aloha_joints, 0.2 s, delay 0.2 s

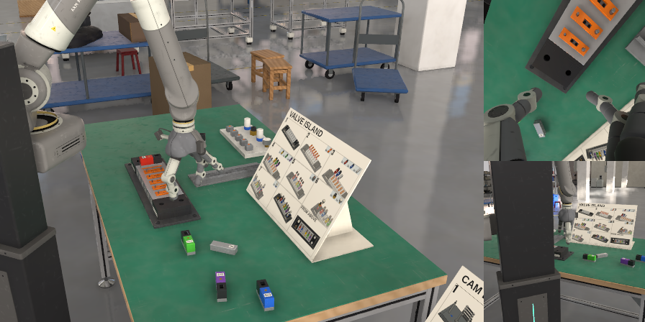R joints 53 31 -3 132 0 20 -51, 282 -313 102, 0 1 -100, 97 -24 0, 83, tips 0 -55 176, 30 125 157, 0 52 178, -30 125 157. Torso joints 866. Base. Camera -910 -951 809, 84 33 -42, 37 -93 0
[0.918, 0.539, -0.044, 2.307, 0.004, 0.349, -0.890, 0.55, 0.000, -0.055, 0.176, 0.030, 0.125, 0.157, 0.000, 0.052, 0.178, -0.030, 0.125, 0.157, 0.866, 0.000, 0.000, 0.000]

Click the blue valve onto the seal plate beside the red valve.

[1.220, 0.599, 0.017, 2.180, -0.140, 0.423, -1.253, 0.55, 0.000, -0.055, 0.176, 0.030, 0.124, 0.157, 0.000, 0.053, 0.178, -0.030, 0.124, 0.157, 0.866, 0.000, 0.000, 0.000]
